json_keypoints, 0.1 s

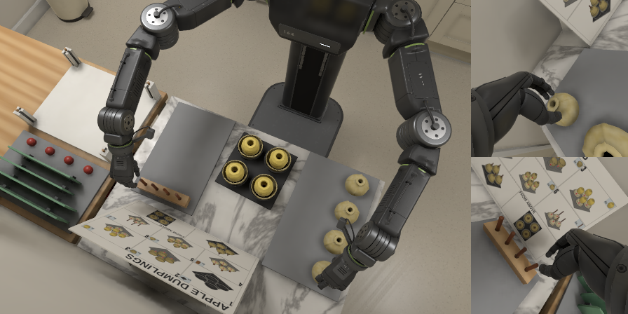R 716 -288 111, 0 0 -100, 94 35 0, 9, tips 13 24 104, 13 55 106, 6 36 62, -9 34 55, -18 33 50. L 712 306 59, 0 0 -100, -94 34 0, 33, tips 12 -16 105, 20 -62 105, 5 -62 105, -8 -34 56, -18 -33 51. Base. Camera 839 145 1017, -31 -20 -93, -44 90 -5
{"right": {"points": [715.9, -287.4, 230.9, 702.5, -292.7, 110.9, 729.3, -282.8, 110.9], "thumb": [13.3, 24.2, 104.1], "index": [12.5, 54.8, 105.5], "middle": [5.7, 36.1, 61.8], "ring": [-8.6, 34.1, 55.3], "little": [-17.7, 33.2, 50.0]}, "left": {"points": [712.4, 305.7, 179.0, 687.0, 314.7, 59.1, 737.0, 296.8, 58.9], "thumb": [12.5, -16.3, 104.7], "index": [19.9, -62.2, 105.0], "middle": [5.1, -62.0, 105.1], "ring": [-8.2, -34.3, 55.6], "little": [-18.0, -32.7, 50.6]}, "base": [0.0, 0.0, 0.000]}

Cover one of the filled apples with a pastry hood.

{"right": {"points": [716.0, -287.4, 230.8, 702.4, -292.7, 110.8, 729.5, -282.7, 110.8], "thumb": [13.6, 24.6, 104.2], "index": [12.8, 54.6, 105.3], "middle": [5.7, 36.1, 61.9], "ring": [-8.6, 33.8, 54.5], "little": [-17.4, 33.2, 50.2]}, "left": {"points": [712.3, 306.1, 177.4, 691.7, 313.5, 57.5, 732.2, 299.0, 57.3], "thumb": [12.5, -22.6, 104.7], "index": [19.9, -58.0, 105.0], "middle": [5.0, -57.0, 105.1], "ring": [-8.2, -34.1, 55.1], "little": [-18.1, -32.7, 50.6]}, "base": [0.0, -0.1, 0.000]}
